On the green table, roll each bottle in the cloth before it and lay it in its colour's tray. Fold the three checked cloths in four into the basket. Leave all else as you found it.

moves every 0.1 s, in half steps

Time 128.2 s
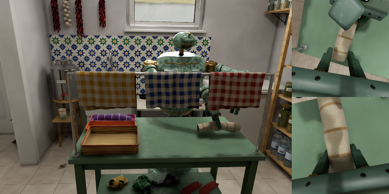C517 R611630530538592489503487401047e526585570 L630609530476595480490518598037e687573598

R454482525506498500500 L493470519491498491500
R442482524506498500500 L491470517491498491500
R434484525508498501500 L487472515490498493500
R430484529508496501500 L483472515490498493500
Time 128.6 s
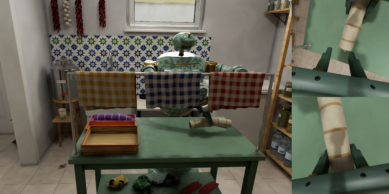C517 R599626535538592494504492400047e512585568 L628603534482594472490526596040e688570599

R423484530508496501500 L479470512490498493500
R418486530508498499500 L471470512490500493500
R414486530508498499500 L465470511490500493500
R411486531510498501500 L463472513490498493503
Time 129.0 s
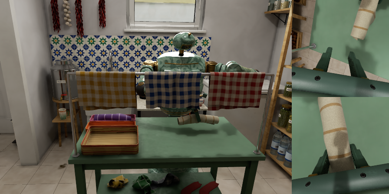C517 R581624541538592500506497400047e493585569 L622597537487593465491534593040e687566597

R409486531510498501500 L459472513490498493500
R409488531508498501500 L457470511490500493500
R411488531508498501500 L453470510490500493500
R414488530508496501500 L453474510490500493500
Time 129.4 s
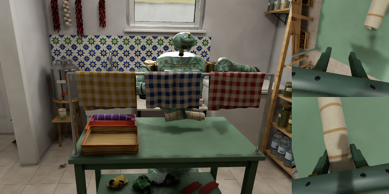C517 R561621548538592506507503400047e475584574 L613590539492590458492542591043e681560591

R416490528508496501500 L455474509490500493500
R420490526508498501500 L457474509490498495500
R426490524508498501500 L457476507490498495500
R432492523508498501500 L461480507490500493500
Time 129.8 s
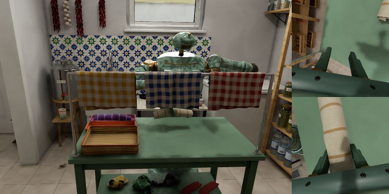C517 R544619553537592511509508401047e460581582 L603585541496587451493549587043e673554585

R438492521508498501500 L465480505490500493500
R446492520508498501500 L469482506490498493500
R459492515508498501500 L478484504490498493500
R469494512506498500500 L484488503490500495500
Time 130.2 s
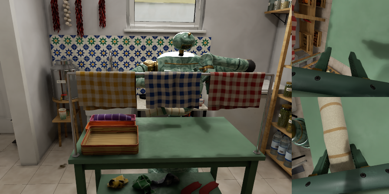C517 R533618557537592516511514401047e452579589 L597582542501584446495554584043e666548582

R483496507504498500500 L492494501
L498498502
hold
hold
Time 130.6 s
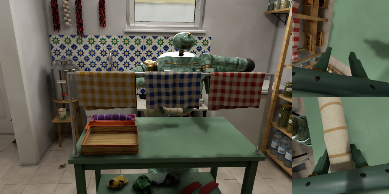C517 R530618558536591519512516402047e451578590 L595581542502582443496557582043e665547581

hold
B500496500
B501488500
L496498502500500498500 B503479500
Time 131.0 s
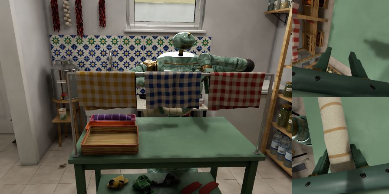C517 R528618558536591519512516402047e449578589 L593581542502582443495557582043e663547581

R494498500500500498500 B504470500
B504461499
R498498502 B505454499
L498498502 B506448500
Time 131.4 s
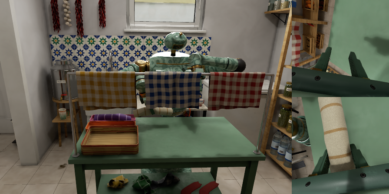C517 R511618555536591519511516402047e432578587 L576580539503582443496557582043e646546578

B506444500
B506442499
B507441499
B507442500
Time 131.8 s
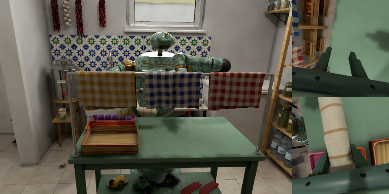C517 R489618552536591519511516402047e407578583 L554581536503582443496557582043e620546574

B506444500
B506448499
B505454499
B505460500
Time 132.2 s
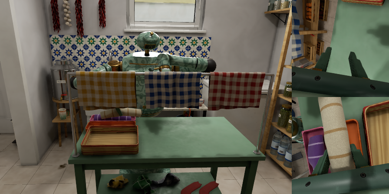C517 R462618548536591519511516402047e383578580 L527580531503582443497557582043e597546570

B504468500
B503477500
B501486500
hold
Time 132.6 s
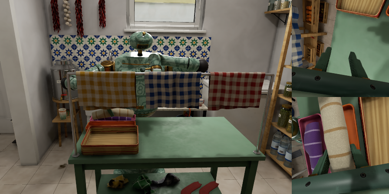C517 R451618546537591519511516402047e373578578 L516581529503582443497557582043e586546568

hold
hold
hold
hold
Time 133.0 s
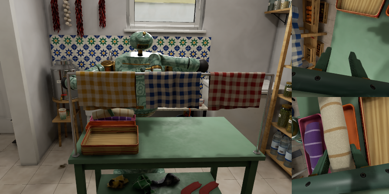C517 R451618546536591519511516402047e373578578 L516581530503582443496557582043e586546568

hold
hold
hold
hold
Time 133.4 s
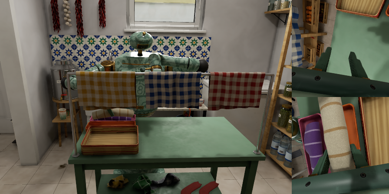C517 R451618546536591519511516402047e373578578 L516581530503582443496557582043e586546568

R496504502
R492512499
R488516499
R488520499
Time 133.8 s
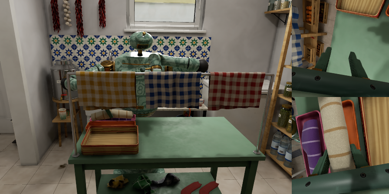C517 R449621546536591519511516402047e372579579 L516581530503582443496557582043e586546568

R488522499
R488522501
R490524501
R494524502
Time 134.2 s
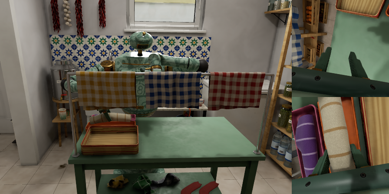C517 R447627545536591519511516402047e371582581 L516581530503582443496557582043e586546568

R496524502500498500500
R498524500
R500524502
R500520502
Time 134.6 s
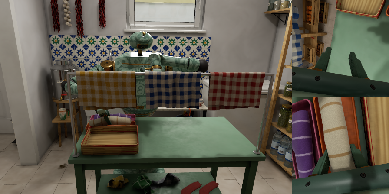C517 R447633545536591519512516402047e371584582 L516581530503582443496557582043e586546568

R500518504
R500514504
R501512508
R501510512
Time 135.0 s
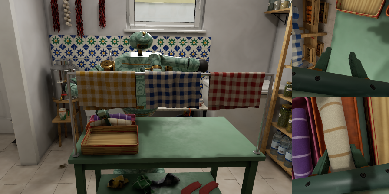C517 R447637547536591519512516402047e371586583 L516581530503582443496557582043e586546568

R499508512
R499508510
R499510508
R499508508
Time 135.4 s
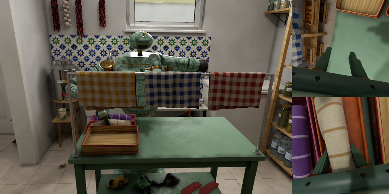C517 R447639548536591519512516402047e370587584 L516581530503582443496557582043e586546568

R499506508500500500500
R499506508
R500506506
R500504504
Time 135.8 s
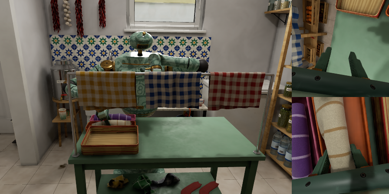C517 R447641550536591519512516402047e370588585 L516581530503582443496557582043e586546568

R500502502
hold
hold
hold
